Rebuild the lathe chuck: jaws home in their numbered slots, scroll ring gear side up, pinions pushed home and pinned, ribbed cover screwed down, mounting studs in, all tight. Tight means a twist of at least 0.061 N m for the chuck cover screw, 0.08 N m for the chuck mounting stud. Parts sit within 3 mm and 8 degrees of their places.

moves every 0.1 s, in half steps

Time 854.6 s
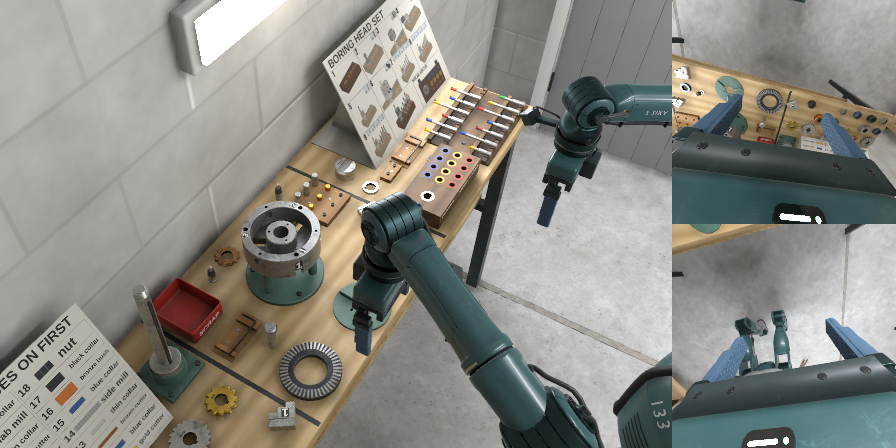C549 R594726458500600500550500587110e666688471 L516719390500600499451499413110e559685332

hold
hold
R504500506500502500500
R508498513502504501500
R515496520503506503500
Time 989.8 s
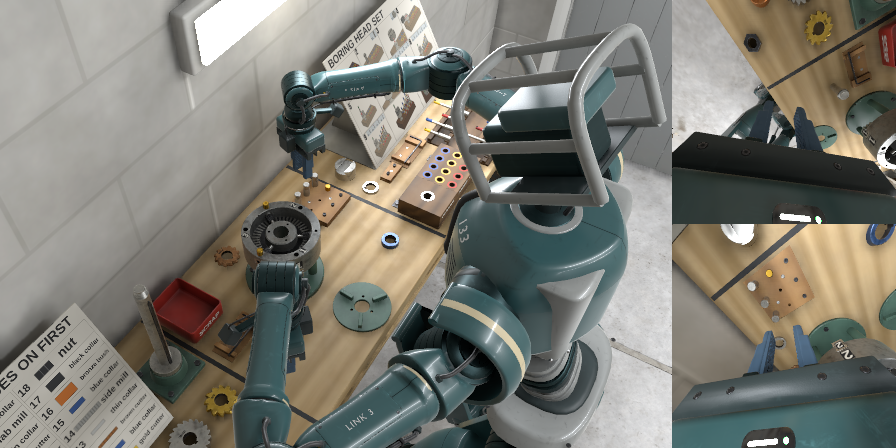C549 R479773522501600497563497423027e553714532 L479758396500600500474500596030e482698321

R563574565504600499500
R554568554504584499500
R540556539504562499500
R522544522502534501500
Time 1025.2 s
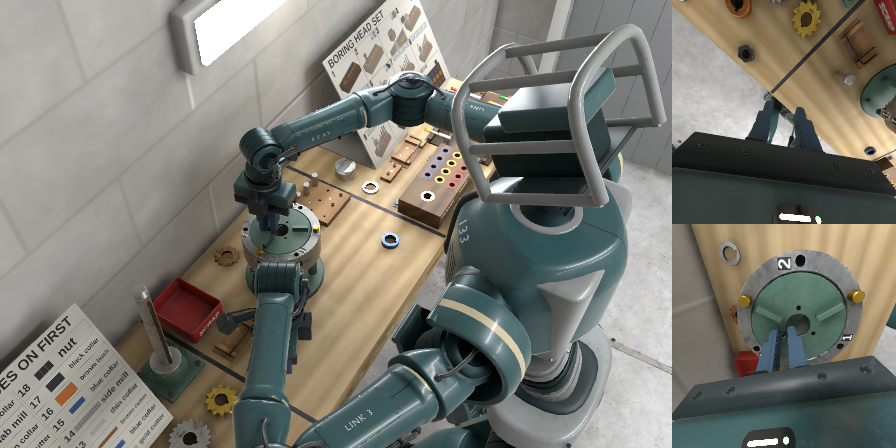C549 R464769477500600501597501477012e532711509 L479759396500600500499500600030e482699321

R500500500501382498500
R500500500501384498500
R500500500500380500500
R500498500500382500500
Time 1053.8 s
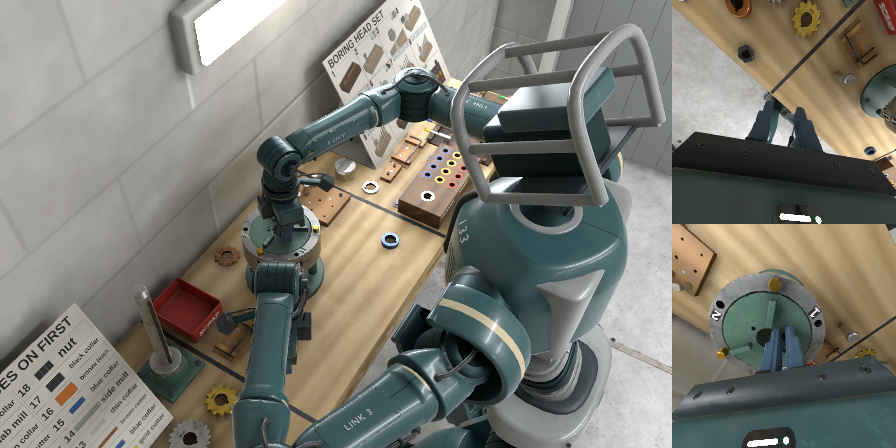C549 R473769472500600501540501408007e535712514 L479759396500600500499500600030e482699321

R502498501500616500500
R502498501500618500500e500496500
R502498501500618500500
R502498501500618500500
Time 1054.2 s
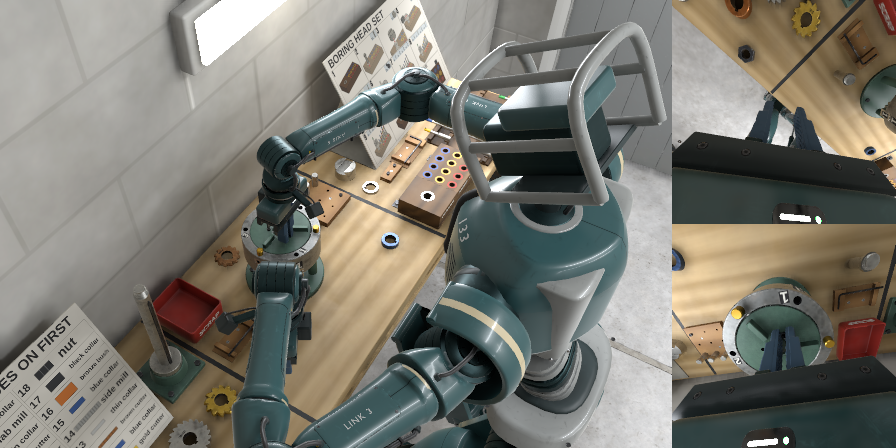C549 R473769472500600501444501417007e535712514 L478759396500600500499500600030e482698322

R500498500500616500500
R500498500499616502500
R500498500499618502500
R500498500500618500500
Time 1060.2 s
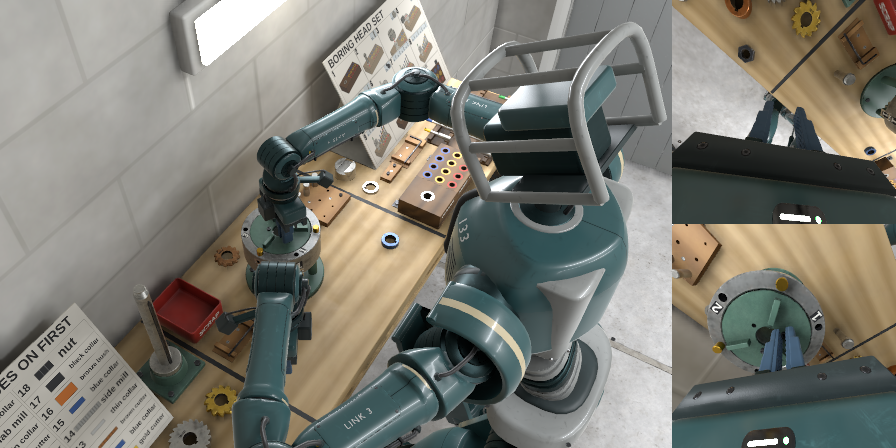C549 R473769472500600501540501408007e535712514 L479759396500600500499500600030e482698322

R502498501499616502500
R502498501498618499500
R500498500498618499500
R500498500500618500500e500492500
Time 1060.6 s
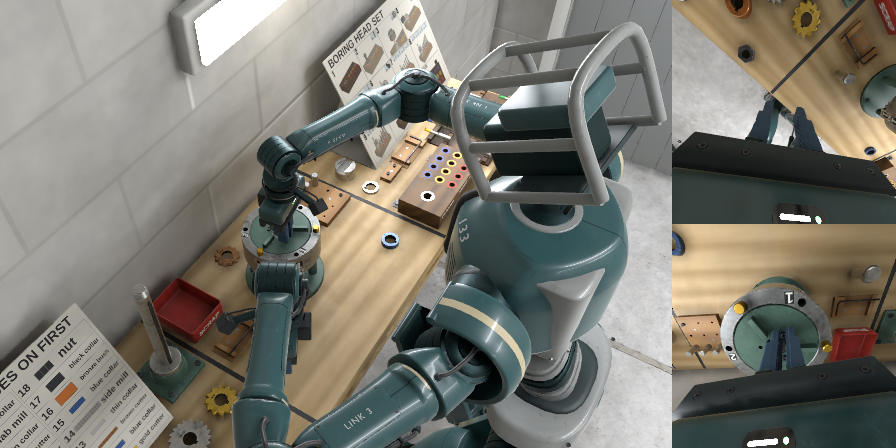C549 R473769472500600501453501412007e535713514 L479759396500600500499500600030e482698322

R500498500500618500500
R500498500500616500500
R500498500499618502500
R500498500499618502500
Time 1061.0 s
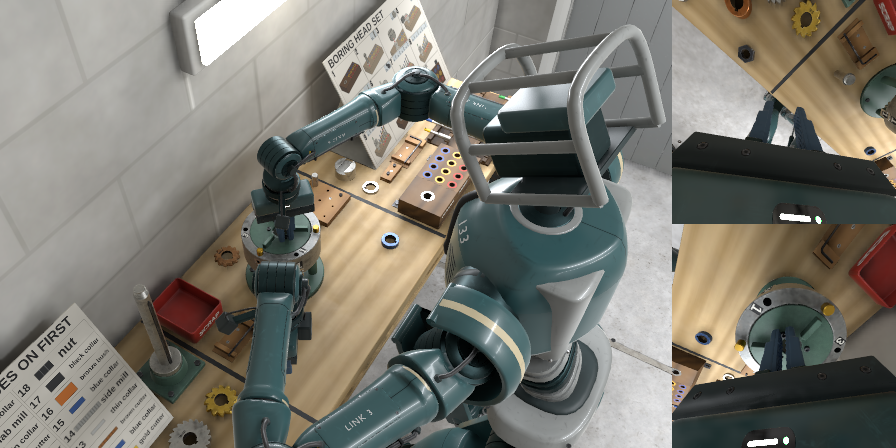C549 R473769472500600501402500481007e535712514 L479759396500600500499500600030e482699321

R500498500500618500500
R500498500498618499500
R500498500499610502500
R500498500499568502500
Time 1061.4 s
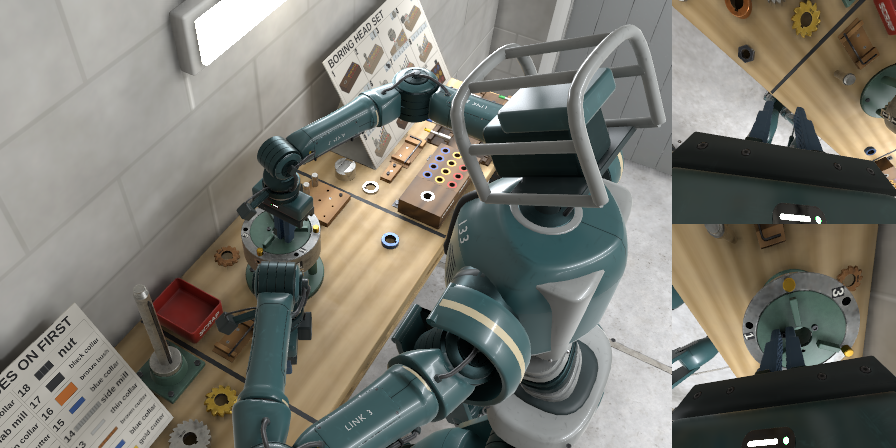C549 R473769472500600501419499559007e535713514 L479759396500600500499500600030e482699321

R500498500500524500500
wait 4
R500496500
hold
hold
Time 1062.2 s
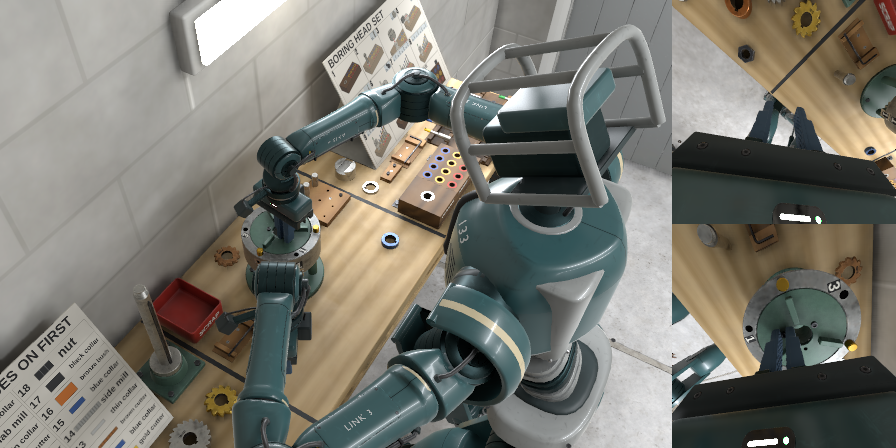C549 R473769472500600501422499562007e535713514 L479759396500600500499500600030e482699321

R500496500500500500510
R500496500500500500505
hold
hold
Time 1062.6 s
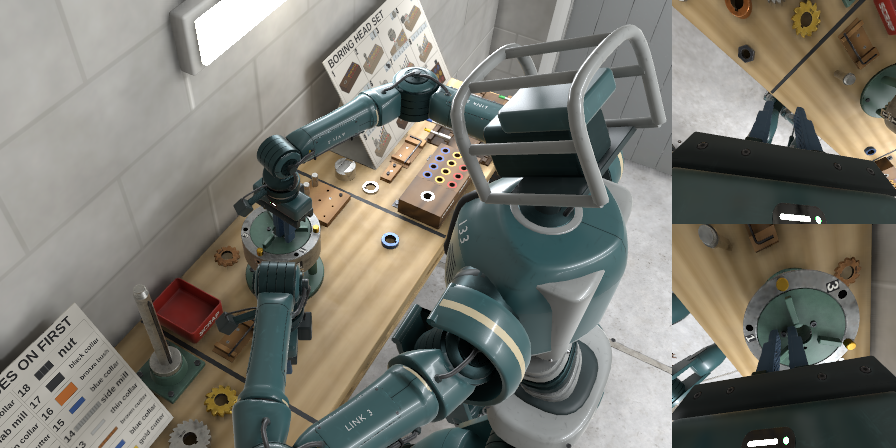C549 R473768472500600501422499562012e535712514 L479759396500600500499500600030e482699321

R500502500500474500500
R500502500500426500500
R500500500500394500500
R500500500500384500500
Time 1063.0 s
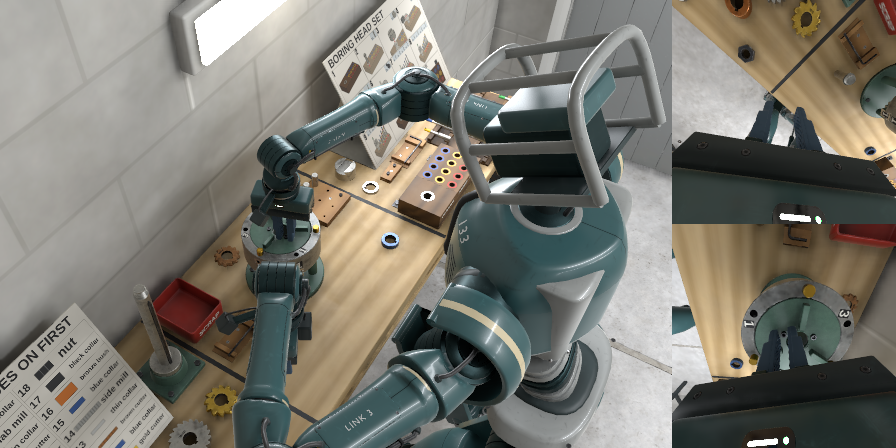C549 R473768472500600501402499520012e535712514 L479759396500600500499500600030e482699321

R500500500503382499500
R500500500503380499500
R500500500500382500500
R500500500500382500500
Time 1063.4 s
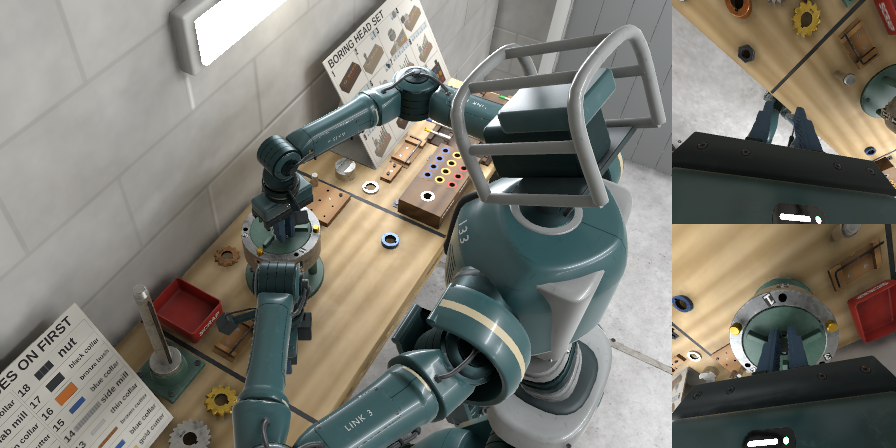C549 R473768472500600501432501427012e535712514 L479759396500600500499500600030e482699321

R500500500500384500500
R501500498500382500500
R500500500500382500500
R500500500503382499500
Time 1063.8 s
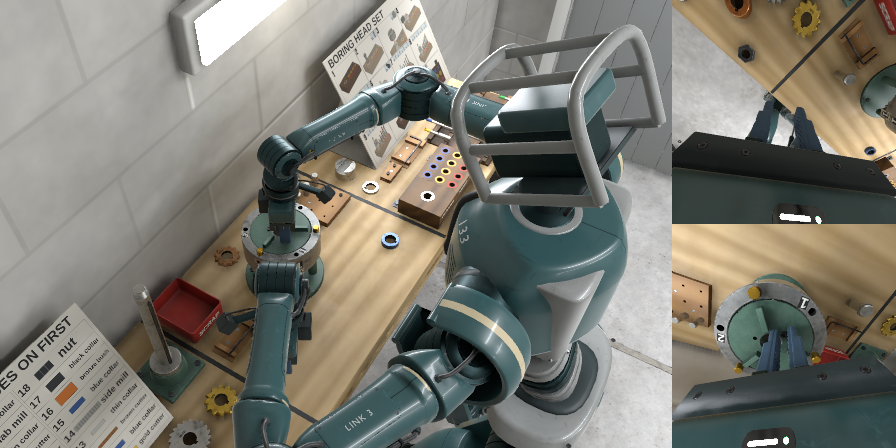C549 R473768472500600501514501401012e535712514 L479759396500600500499500600030e482699321

R500500500503382499500
R500500500500382500500
R500500500500382500500
R500500500500382500500
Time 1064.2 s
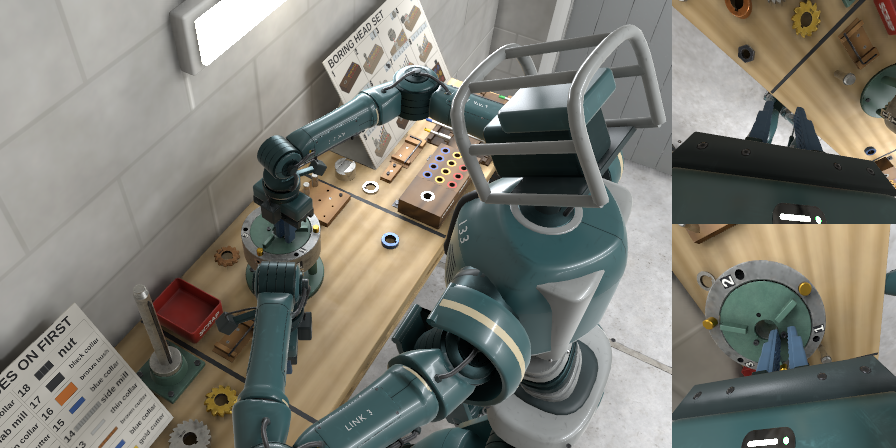C549 R473768472500600501586501449012e535711514 L479759396500600500499500600030e482699321

R500500500500382500500
R500500500501382498500
R500500500503382499500
R500500500500382500500
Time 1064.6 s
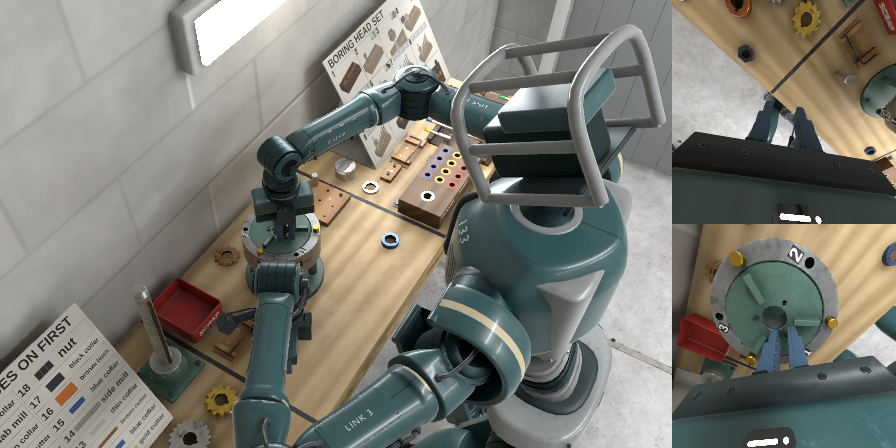C549 R473768471500600502593500536012e535711514 L479759396500600500499500600030e482699321

R500498500500382500500
R500500500500382500500
R500500500503382499500
R500500500503382499500
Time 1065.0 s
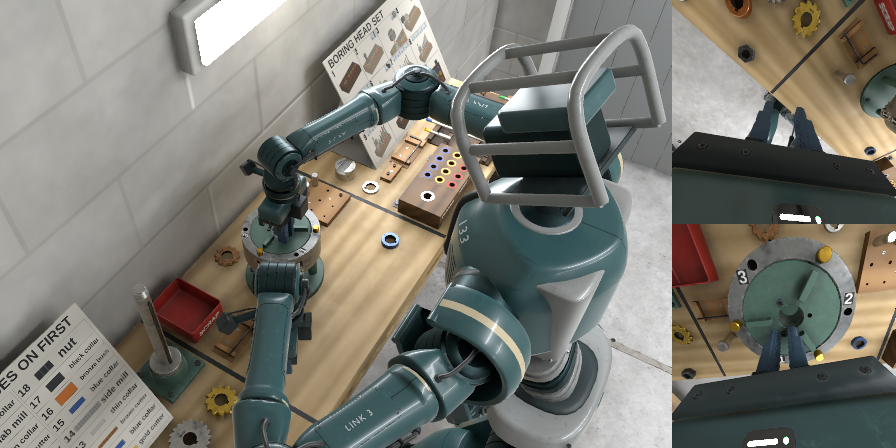C549 R473768472500600502531499595012e535711514 L479759396500600500499500600030e482699321

R500500500500382500500
R500500500500382500500
R500500500501408498488
R500500500501458498500
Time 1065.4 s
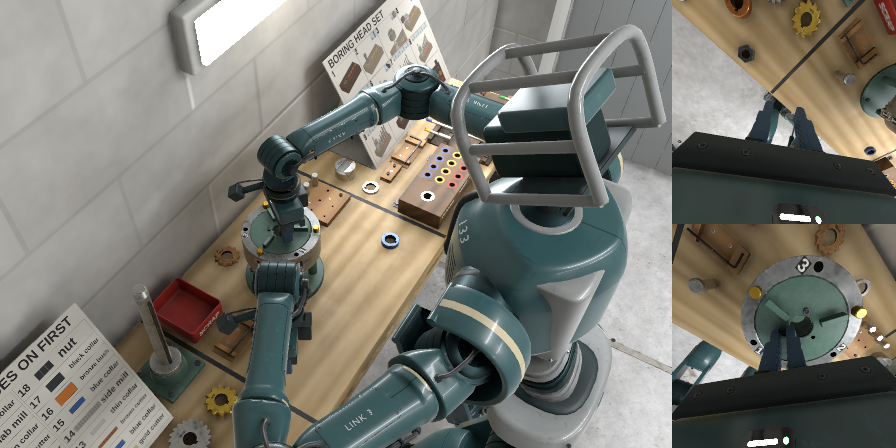C549 R473768472500600501458499591008e535711514 L479759396500600500499500600030e482699321

R500500500500490500500
hold
R500500500500526500500
R500500500500574500500
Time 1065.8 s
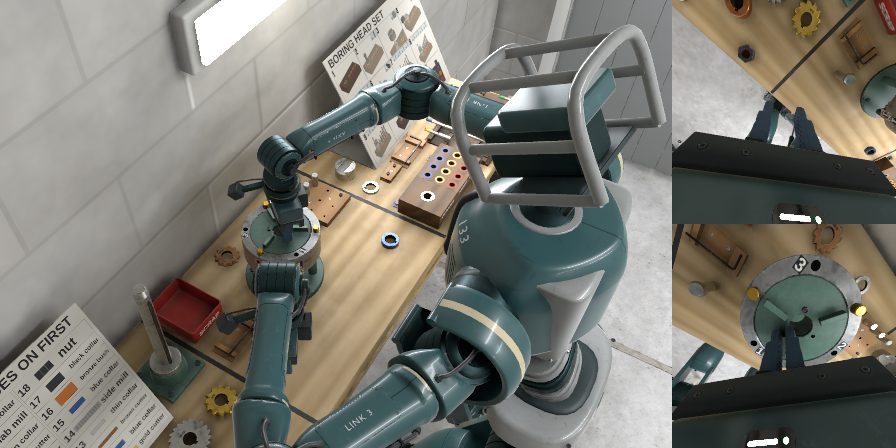C549 R473768472500600501472499596007e535711514 L479759396500600500499500600030e482699321

R500500500500608500500
R500500500499616502500
R500500500499618502500
R500500500499618502500
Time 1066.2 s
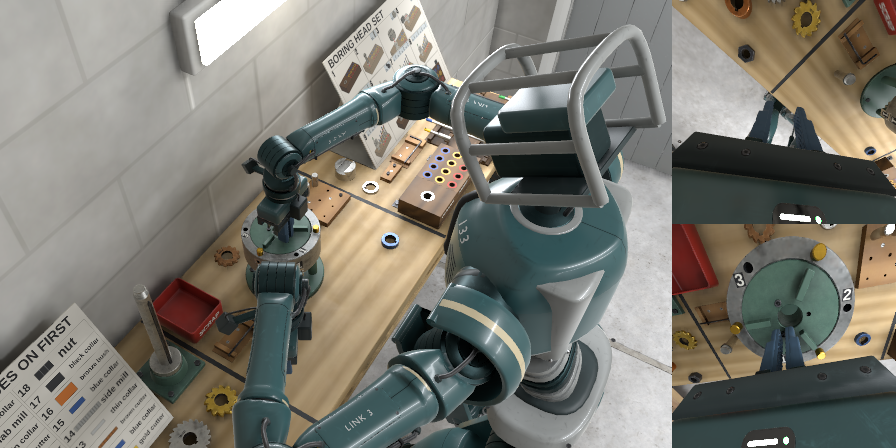C549 R473768472500600502557499582006e535711514 L479759396500600500499500600030e482699321

R500500500498618499500
R500500500498616499500
R500500500499618502500
R500500500499618502500
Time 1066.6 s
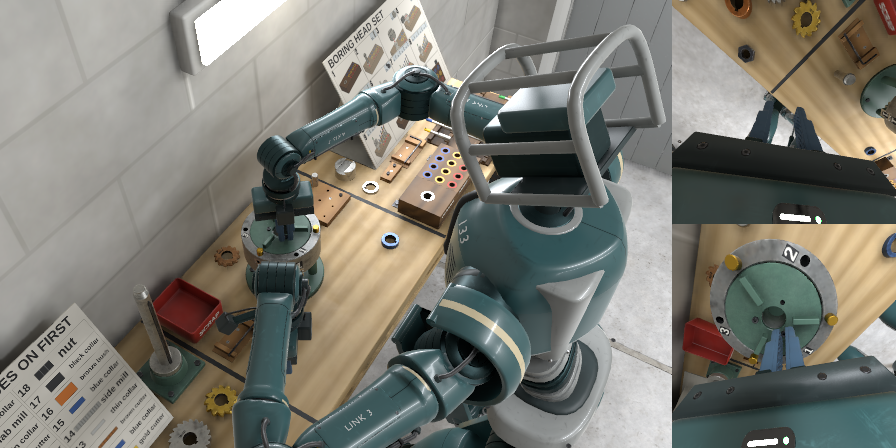C549 R473768471500600501598500519006e535711514 L479759396500600500499500600030e482699321

R500500500500618500500
R500500500500618500500
R500500500499618502500
R500500500499620502500
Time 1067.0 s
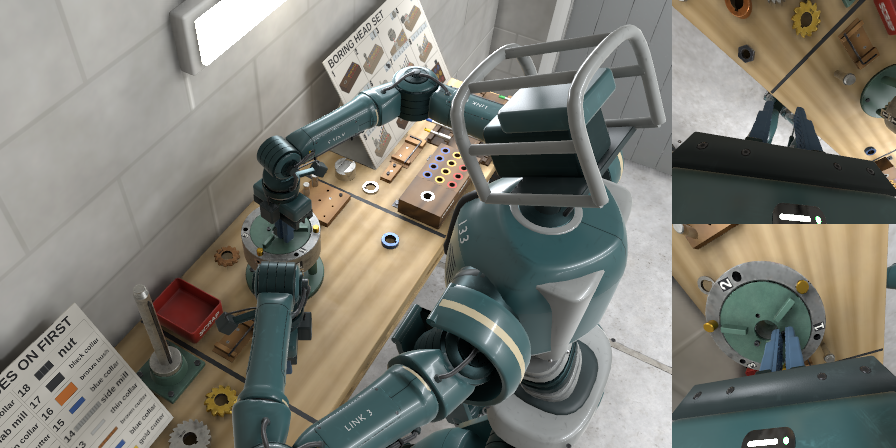C549 R473768472500600501568501427006e535712514 L479759396500600500499500600030e482699321

R502500501499620502500
R502500501498618499500
R502500501498616499500
R502500501500618500500
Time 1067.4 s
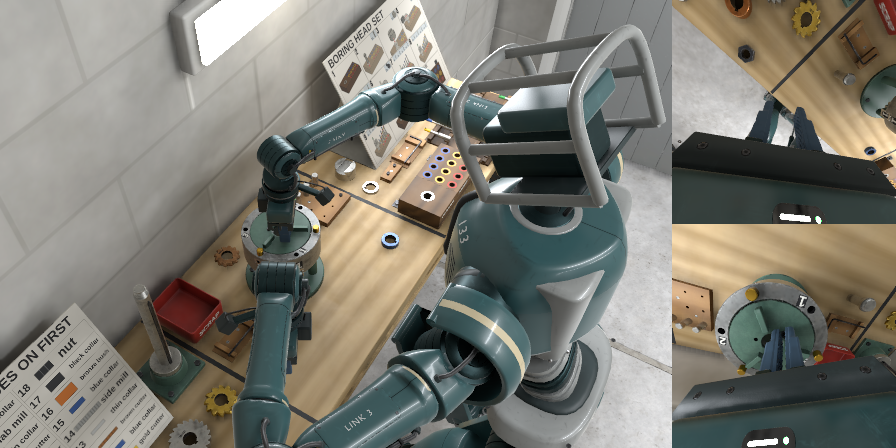C549 R473768472500600501486501401006e535712514 L479759396500600500499500600030e482699321

R502500501500618500500
R500500500500618500500
R500500500500618500500
R500500500500618500500
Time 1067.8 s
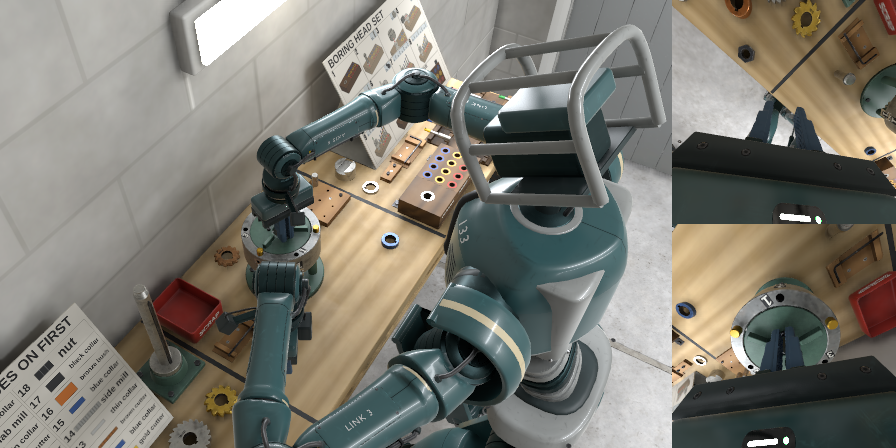C549 R473768472500600502413501450006e535713514 L479759396500600500499500600030e482699321

R501500498499618502500
R501500498499618502500e503494503
R501500498497618501500
R500500500498618499500
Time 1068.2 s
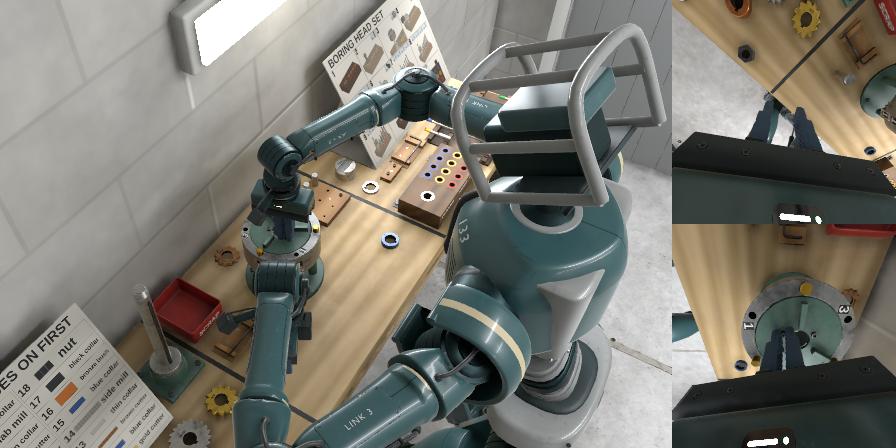C549 R473768472500600501407499536006e535712514 L479759396500600500499500600030e482699322

R500498500498590499500
R500498500500544500500
hold
hold
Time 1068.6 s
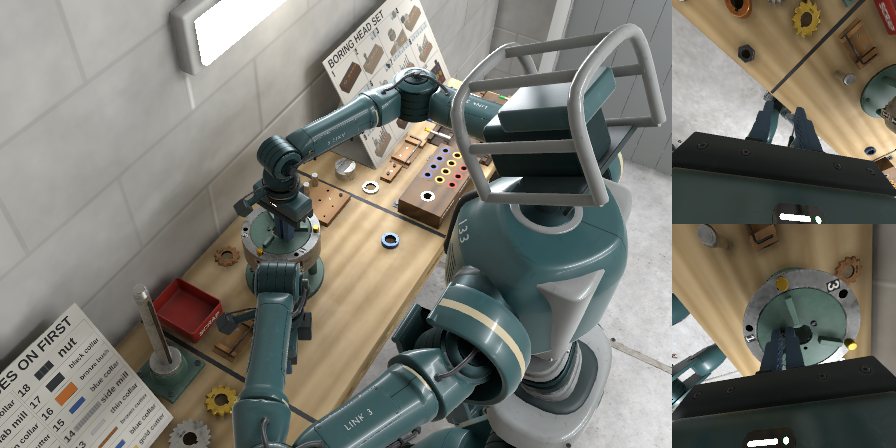C549 R473768472500600501422499563006e535712514 L479759396500600500499500600030e482699321

R500498500500500500510
R500498500500500500506
R500500500
hold
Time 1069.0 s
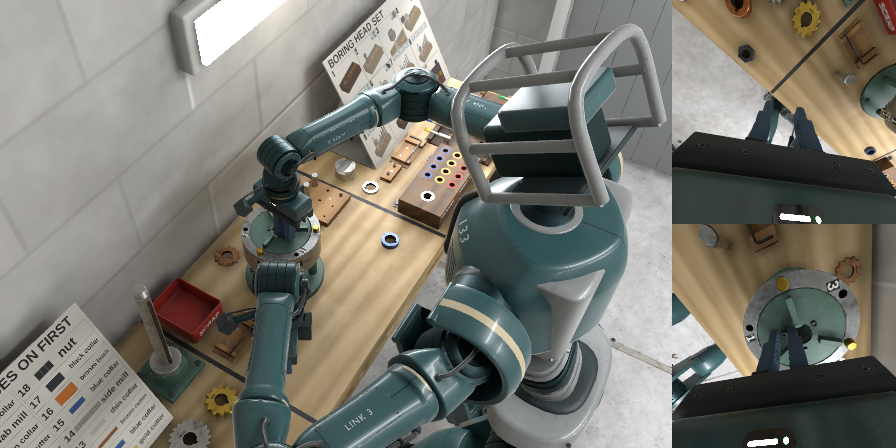C549 R473768472500600501422499563012e535712514 L479759396500600500499500600030e482699321

R500502500500492500500
R500500500500452500500
R500500500500408500500
R500500500500390500500
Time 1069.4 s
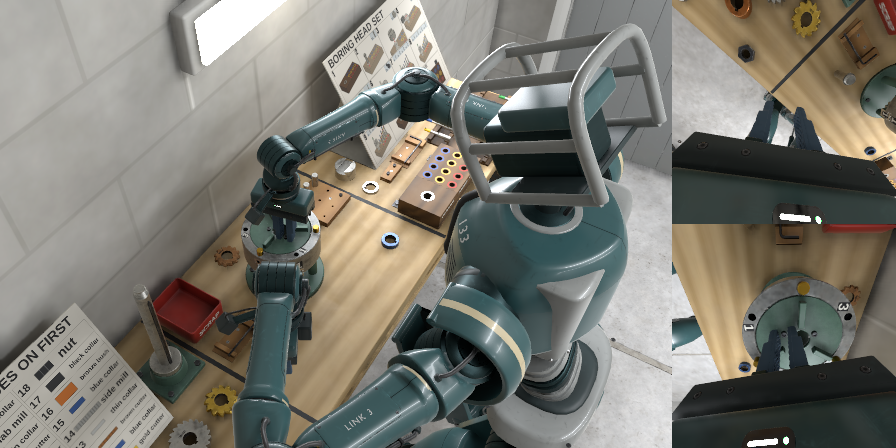C549 R473768472500600501402500520012e535712514 L479759396500600500499500600030e482699321

R500500500500386500500
R500500500500386500500
R500500500502386501500
R500500500502384501500
